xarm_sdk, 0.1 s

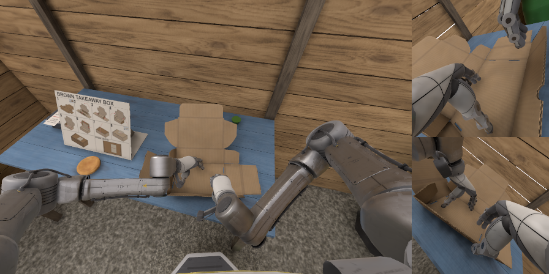R 395 -54 108, 13 4 -99, 99 2 13, 48, tips 13 18 134, 25 82 135, 7 82 135, -11 80 131. L 514 43 34, -2 -6 -100, -71 71 -3, 104, tips 9 10 133, 25 -113 134, 7 -113 136, -11 -113 132. Base. Camera 133 -2 765, 64 -3 -76, -5 -100 0
right.set_servo_cartesian([395.1, -53.6, 108.0, 172.7, -2.2, 91.3])
right.set_gripper_position(393)
right.move_thumb(13.2, 17.7, 133.9)
right.move_index(25.3, 82.2, 135.1)
right.move_middle(6.7, 81.6, 135.2)
right.move_ring(-11.5, 80.2, 131.3)
left.set_servo_cartesian([513.7, 42.6, 33.6, -178.5, -3.1, -135.2])
left.set_gripper_position(850)
left.move_thumb(8.7, 10.3, 133.0)
left.move_index(25.3, -112.5, 134.4)
left.move_middle(6.7, -112.9, 135.6)
left.move_ring(-11.4, -112.9, 131.5)
base.move(0.0, 0.0, 0.0)

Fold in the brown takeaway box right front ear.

right.set_servo_cartesian([395.9, -107.5, 108.3, 175.1, -6.3, 89.1])
right.set_gripper_position(442)
right.move_thumb(12.7, 15.1, 133.9)
right.move_index(25.3, 85.7, 135.2)
right.move_middle(6.5, 85.7, 135.4)
right.move_ring(-11.5, 86.0, 131.3)
left.set_servo_cartesian([513.7, 41.7, 24.7, -178.3, -2.9, -135.1])
left.move_thumb(8.9, 10.3, 133.0)
left.move_index(25.2, -112.6, 134.4)
left.move_middle(6.7, -113.1, 135.6)
left.move_ring(-11.4, -113.1, 131.5)
base.move(-0.1, 0.0, 0.0)
